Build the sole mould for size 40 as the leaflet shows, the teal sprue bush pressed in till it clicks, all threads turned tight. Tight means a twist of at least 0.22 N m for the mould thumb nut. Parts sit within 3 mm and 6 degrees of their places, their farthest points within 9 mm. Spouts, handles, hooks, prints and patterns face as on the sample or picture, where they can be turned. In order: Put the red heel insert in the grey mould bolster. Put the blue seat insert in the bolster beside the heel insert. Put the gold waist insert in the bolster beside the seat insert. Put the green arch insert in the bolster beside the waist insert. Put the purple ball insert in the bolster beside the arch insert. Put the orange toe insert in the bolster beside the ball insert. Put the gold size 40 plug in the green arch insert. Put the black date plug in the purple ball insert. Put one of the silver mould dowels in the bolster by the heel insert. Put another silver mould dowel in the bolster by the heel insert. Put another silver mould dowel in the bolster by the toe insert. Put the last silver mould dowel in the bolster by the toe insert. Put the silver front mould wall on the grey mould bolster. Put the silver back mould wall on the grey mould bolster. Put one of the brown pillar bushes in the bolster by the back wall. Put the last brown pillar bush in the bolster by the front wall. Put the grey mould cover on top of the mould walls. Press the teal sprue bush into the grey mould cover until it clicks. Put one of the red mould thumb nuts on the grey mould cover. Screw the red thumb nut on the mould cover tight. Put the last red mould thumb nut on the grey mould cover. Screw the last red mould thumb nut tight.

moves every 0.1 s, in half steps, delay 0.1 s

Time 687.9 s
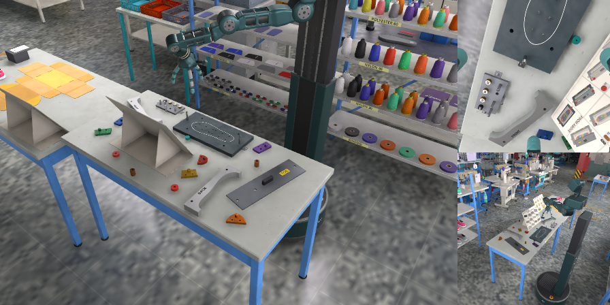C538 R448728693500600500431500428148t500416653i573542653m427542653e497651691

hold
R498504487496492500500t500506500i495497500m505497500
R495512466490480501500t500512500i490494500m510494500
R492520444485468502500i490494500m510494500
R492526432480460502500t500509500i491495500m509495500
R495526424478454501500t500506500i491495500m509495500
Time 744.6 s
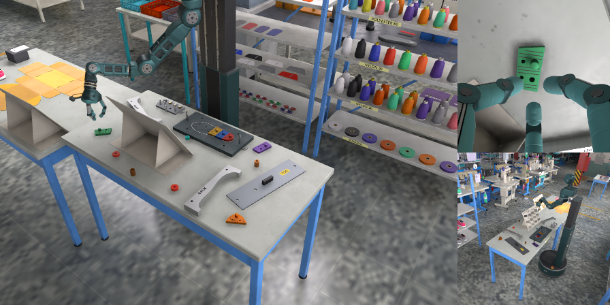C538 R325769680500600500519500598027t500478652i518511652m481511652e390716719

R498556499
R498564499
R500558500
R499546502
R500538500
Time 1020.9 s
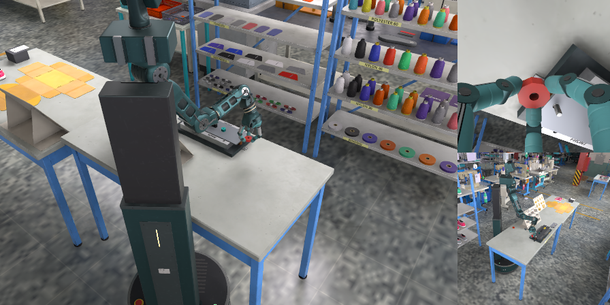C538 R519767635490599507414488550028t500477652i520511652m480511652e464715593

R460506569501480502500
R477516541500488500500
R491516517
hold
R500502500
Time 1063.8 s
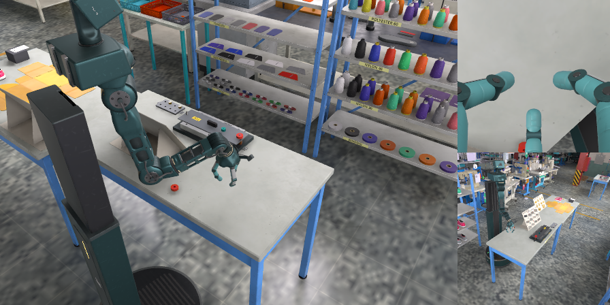C538 R494768548500600500439500421049t500467653i529516653m472516652e419728518

R502500505 B456501465
R504502506 B465501472
R504502506 B476501481
B487500489
R503502505
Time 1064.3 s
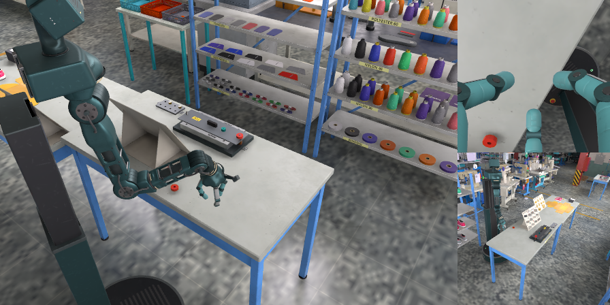C538 R482768527500600500431500428049t500467653i529516653m472516652e407728506

hold
R503502503
R502500501500498500500
hold
hold
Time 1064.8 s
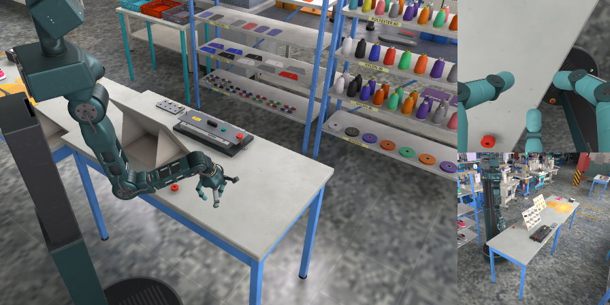C538 R483768527500600500431500428049t500467653i529516653m472516652e407728506

hold
hold
hold
R488492511500496500500
R474484523499490502500
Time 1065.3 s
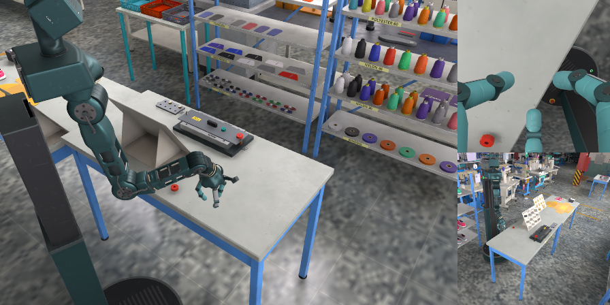C538 R482768527500600500431500427049t500467653i529516653m472516652e407728506

R451484543497480501500
R432490562497470503500
R421496571494464505500
R420498575494462505500
R420500575494460505500
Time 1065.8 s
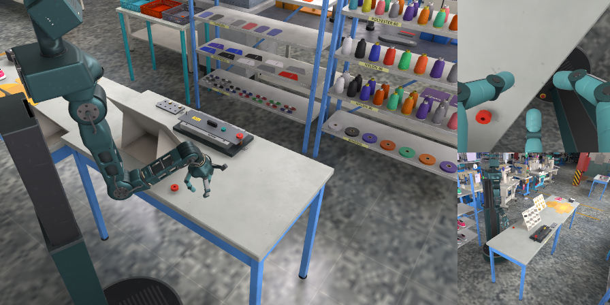C538 R467765541498600496451496413049t500467653i529516653m472516652e400729506

R420500573494458505500
R420502573495456503500
R420506573495456503500
R429514564495462503500
R443522553497470501500
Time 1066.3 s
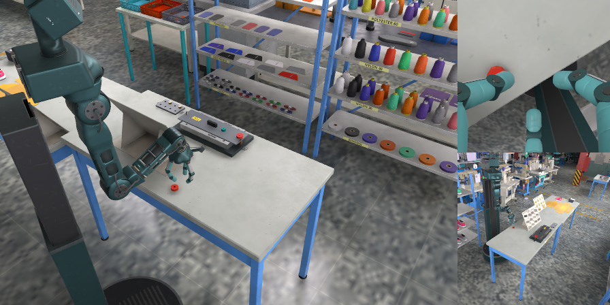C538 R445766560499599489487489401049t500467653i529516653m472516652e398729507

R461524538499480502500
R476522522499488502500
R491512510
R499504504502498501500
R500500500
